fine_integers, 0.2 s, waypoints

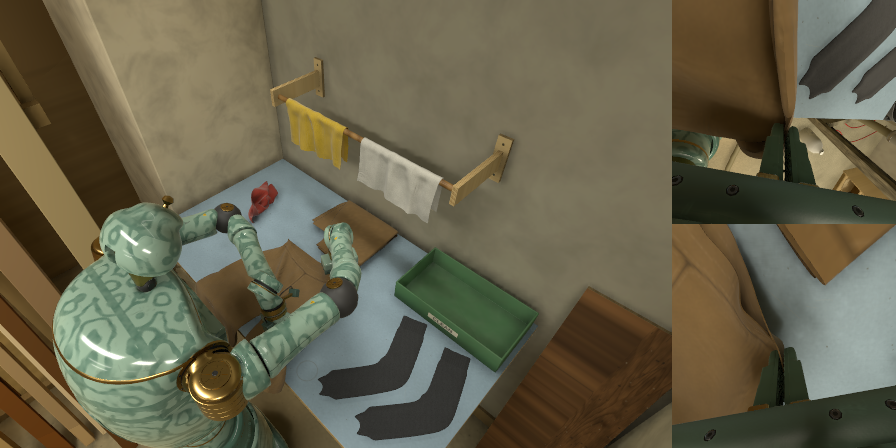R 568 -55 83, 0 0 -100, 89 -45 0, 4. L 279 -146 119, -8 -44 -90, 4 -90 44, 4. Base. Camera 0 -649 1158, 49 52 -70, 71 -70 -2
56838,-5488,8261,26758,16421,56,365,27903,-14647,11907,26852,250,-1210,414,0,0,0

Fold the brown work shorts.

56734,-4326,9603,27883,14692,286,519,28097,-13184,14287,26924,240,-1341,164,-13,-14,0
